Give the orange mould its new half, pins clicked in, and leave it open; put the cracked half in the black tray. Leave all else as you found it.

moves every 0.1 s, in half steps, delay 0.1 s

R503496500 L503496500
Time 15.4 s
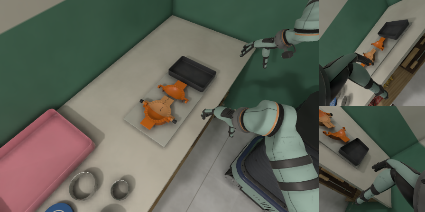C557 R590626389500600500430500572080t513490603i518589604m503590605e655568428 L542629317500600500570500428081t513510603i518411604m503411605e579603231

Lm500501500
R503498500 Li498500500m500516499
Li496500500m500537488
Li496500500m501547468
Li497500500m502536463
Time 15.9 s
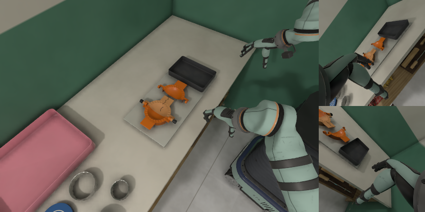C557 R590626389500600500430500572080t513490603i518589604m503590605e655568428 L542629317500600500570500428078t513510603i516411604m503428603e578603231

Lm501517472
hold
Lm500502494
Lm500500496
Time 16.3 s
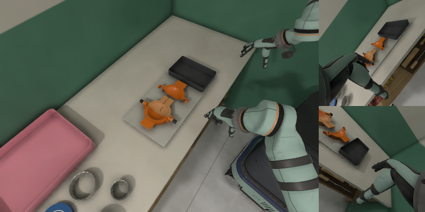C557 R590626389500600500430500572080t513490603i518589604m503590605e655568428 L542629317500600500570500428061t513511603i513411604m505463566e578603231

B501503501
B505510503
B510519505
B515528508
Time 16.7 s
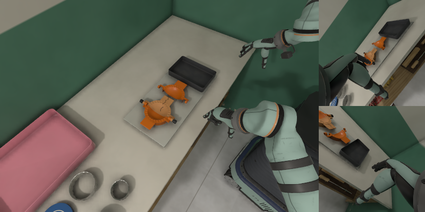C557 R589626388500600500430500571080t513490603i518589604m503590605e652568427 L541628316500600500570500429061t513511603i513411604m505463563e577603230

B519536511
B522544513
B525550515
B527555516
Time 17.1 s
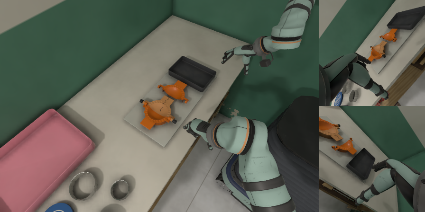C557 R566626378500600500427500569080t513490603i518589604m503590605e632568421 L521629305500600500573500431061t513511603i513411604m505463563e563603222

B529558517
B530559518
B529559518
B528557517
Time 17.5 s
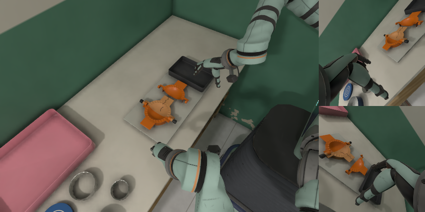C557 R536627363500600500424500565080t513490603i518589604m503590605e601568409 L495629287500600500576500435061t513511603i513411604m505463563e542603207

B527554515
B525549514
B522542513
B517534510
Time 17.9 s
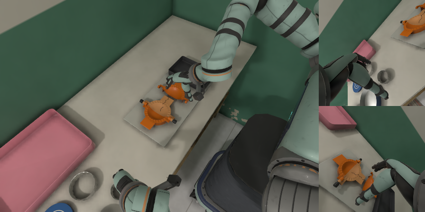C557 R510626348500600500421500561080t513490603i518589604m503590605e571568397 L472629270500600500579500439061t513511603i513411604m505463563e522603192

B513526507
B509517505
hold
hold
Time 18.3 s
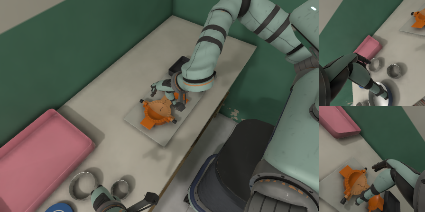C557 R498626341500600500420500559080t513490603i518589604m503590605e557568391 L463629263500600500580500440061t513511603i513411604m505463563e513603184

hold
hold
hold
hold
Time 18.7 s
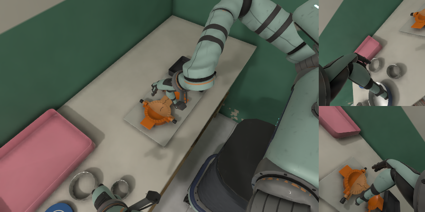C557 R499626341500600500420500560080t513490603i518589604m503590605e556568390 L463629263500600500580500440061t513511603i513411604m505463563e512603184

hold
hold
L504494501
R503486500e504472488 L503484500e500482497
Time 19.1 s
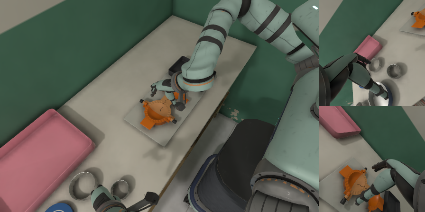C557 R499626341500600500420500560080t513490603i518589604m503590605e556568390 L463629263500600500580500440061t513511603i513411604m505463563e513603184

R504468498502500501500e515434478 L504468498502500501500e504452495
R507450498e521412471 L507452498e506428492
R507444498e524412470 L508446496e501420496
R504444501e521420473 L506444499e498426499
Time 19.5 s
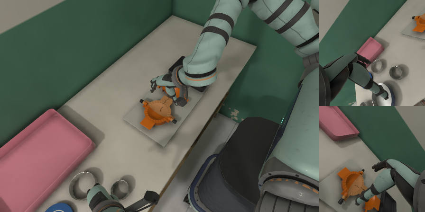C557 R499619341500600501420499560080t513490603i518589604m503590605e560556386 L463621263500600501580501440061t513511603i513411604m505463563e514594183

R500450503e517430475 L500450503e497432500
R498460503e514438476 L498458503e498434499
R499472502e507450478 L499470502e500442500
R502486501498500499500e504466483 L502486501498500499500e499464502
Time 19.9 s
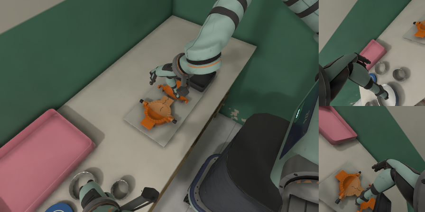C557 R499609341500600501420500560080t513490603i518589604m503590605e564539380 L463612263500600500580500440061t513511603i513411604m505463563e514579182

Re500486490 Le499486502
R503500502
hold
hold
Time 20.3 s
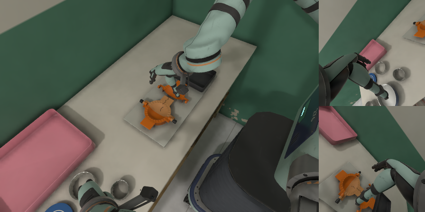C557 R499609341501600500420501560080t513490603i518589604m503590605e564535378 L463611263501600500580499440061t513511603i513411604m505463563e514574183

R503502500500490503500t500501501i500499501m500498500 L513502513500510503500t500498500i500501500
R503512500502478501500t500507501i500493501m500493500 L520510529499520504500t500493501i500507501
R502520501502470501500t500511501i500488501m500488500 L524516540501530506500t500488501i500512501
R499524504502466501500t500514501i500490500m500488500 L528520548501536506500t500485501i500515501
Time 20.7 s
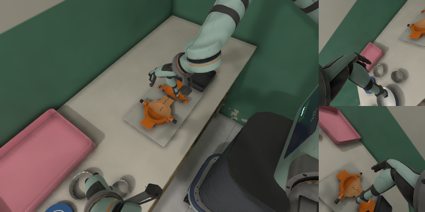C557 R499610341500600501415500553080t513492604i518586605m503587605e565536380 L465613266499600499576500435057t513508604i513414604m505463563e512573183

R499526504500464500500t500513500i500494499m500488500 L529520551499536507500t500487500i500514500
R499526504500464500500t500512500i500493499m500488500 L529520551499536507500t500488500i500513500
R499524504500464503500t500512500i500490500m500488500 L530522552501538506500t500487500i500512500
R502524504500464503500t500513500i500489500m500488500 L531522551501538506500t500496500i500503500e469446539
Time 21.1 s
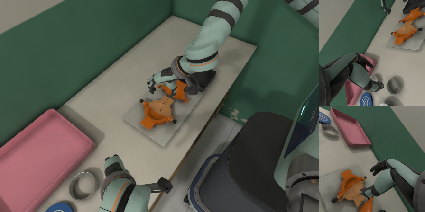C557 R498617342500600502403499525049t513509605i518573606m503570605e566541385 L471619278494600500552503415030t513490604i513433605m505463563e508568188

R502524504502466501500t500511500i500489500m500488500 L528518545501534506500t500493499i500505499m500500498e469498526
R500524503500468500500t500509500i500489500m500495500 L525516543501532506500t500499500i500503500m501500500e468564515
R500524500500466500500t500503500i500494500m500495500 L527522547501534506500t500497500
R499524502502464501500t500499500i500498500m500499500 L528522548501536506500t500499500m500500501
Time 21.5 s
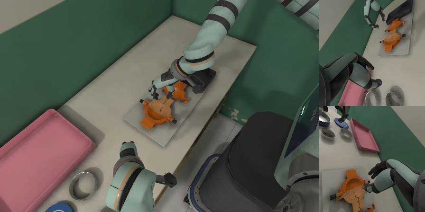C557 R497624342499600502400499499024t513521605i518559606m503559605e567546390 L476624289489599501528504404020t513484604i513439605m505463562e501568194

R499524504500464503500t500504499i500497499m500496499 L531520551501538506500t500501500i499500500
R502526504499464502500t500500499i500498500m500499500 L530522552499538504500t500499500i500501500
R502526504502464501500t500504499i500496499m500499499 L530522552501536506500t500494499i500506499m500500499
R500524503502464501500t501507499i500495499m500498500 L530520549501536506500t499500500i499500500m500501500
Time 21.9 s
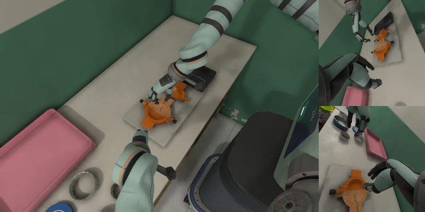C557 R497630343497600502404498471020t513523604i518556605m503556605e568551394 L482630300486599504500504400019t513483604i513440605m505463562e494585201

R500516500500474500500t501510498i500493498m500497499e488490483 L522514533499526504500t500499500i500499500m500500501
Rt500497501i500502501m500501501e483452461 L510504513m500500501
R503496500t499495501i500504501m500501500e482436445
Re482444442 Li500499500
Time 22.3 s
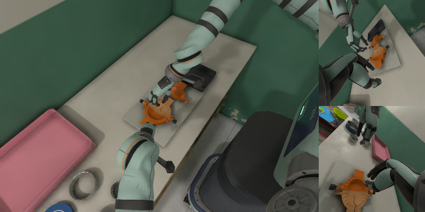C557 R496633343497600502410498457013t513527604i518553605m503555605e566548390 L485633306485599506485504401017t513482604i513440605m505464563e491593208

Re486456448
Re489466456
R503504502500494500500t500504500i500496500m500496500e489484468 L505500509502506501500
R503514502502480501500i500495500e488500480 L516510528499520504500
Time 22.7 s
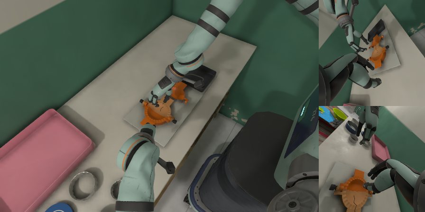C557 R496633343497600502410498457019t513524604i518556605m503555605e563538380 L485633306485599506485504401017t513482604i513439605m505464563e490593208

R502522501502468501500t500504500i500495500 L526520544498532506500
R500526503502462501500t500504500i500495500m500496500 L529522551499536507500
R499526504502462501500t500504500i500495500m500496500 L529522551501538506500
R499526504502464501500t500504500i500495500m500496500 L530522549501538506500
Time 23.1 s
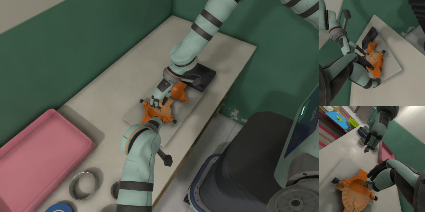C557 R496639344495600502423498436008t513528604i518550605m503550605e561540377 L490638316482598510462502408017t513482604i513439605m505464563e488600217

R502524501502468501500t500504500i500495500m500496500 L526520544499534507500
R502518501502474501500t500504500i500494500m500496500 L521514535499524504500
R502508501500484500500t500504500m500496500 L515506522500516503500
R503502500500492500500t500504500m500496500 L510500510
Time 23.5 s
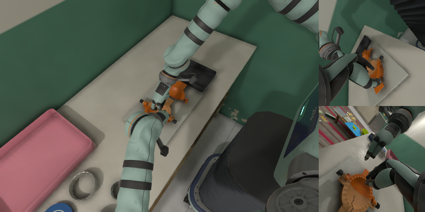C557 R495644344495600502439498421000t513533604i518544606m503545605e557546376 L494642324482597513442500419017t513482604i513439605m505464563e485606228

Rt500502499i500497499m500499500
Rt500507498i499494498m500498499
Rt501508497i499493498m500498499
Rt501504499i500496499m500499500
hold
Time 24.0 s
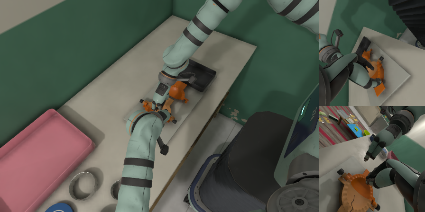C557 R495644344495600502441498420000t512535604i518542606m503542605e557547375 L495643325482597514440500420017t513482604i513439605m505464563e485606230

hold
Rt501504499i499497499
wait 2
R504494501i500498499 L503496500
L504494501
hold
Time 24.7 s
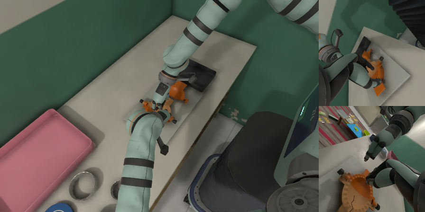C557 R495644344495600502440498420000t512535604i518542605m503542605e557546375 L495643325482597514440500420017t513482604i513439605m505464563e485606230

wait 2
Rt500504499
Ri500499500
Rt500504498
hold
Ri500499499
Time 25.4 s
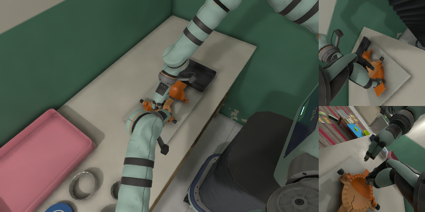C557 R495644344495600502440498420000t512535604i518542605m503542605e557546375 L495642325482597514440500420017t513482604i513439605m505464563e485606230

Rt501503499
R498508503 L513504503
R487526510 L529516505
R482544513 L540524514
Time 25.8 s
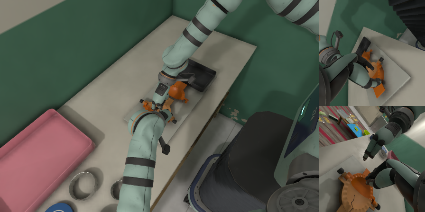C557 R494646345495600502441498420000t512534604i518540605m503542605e557547375 L497643326482597514440500420017t513482604i513439605m505464563e485607230

R482556513 L545526523
R488552508 L545522531498502499500e510536539
R498538503 L543516536
R502526501 L534510535
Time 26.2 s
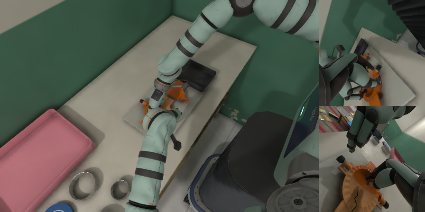C557 R490657347495600502441498420000t511534604i518540605m503542605e553559375 L506649331482598513440500420017t513482604i513439605m505464563e487613235

R503518500 L524506527
R504514498 L516504515
R503514500i500501500 L508500506
R504520501t501504498
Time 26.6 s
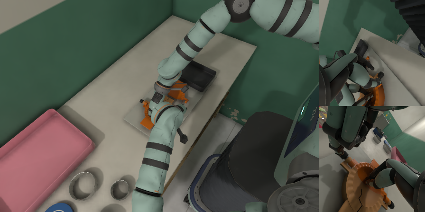C557 R490661347494600502441498420000t511534604i518539605m503542605e553563375 L510651336482598513440500420017t513482604i513439605m505464563e488617242

R504522501t501508497i500499499m500499499
R503524502t502512496i500497498m500498499
hold
hold
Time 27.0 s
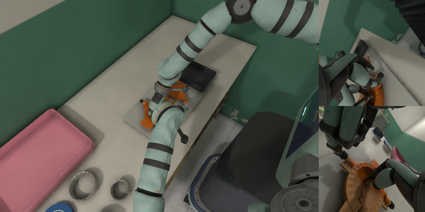C557 R490661347494600502440498420000t511534604i518538604m503541604e552564375 L510651336482597513440500420017t513482604i513439605m505464563e489617243

R504524501
hold
R503524500t503512496i499497498
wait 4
L496498502
L493498502
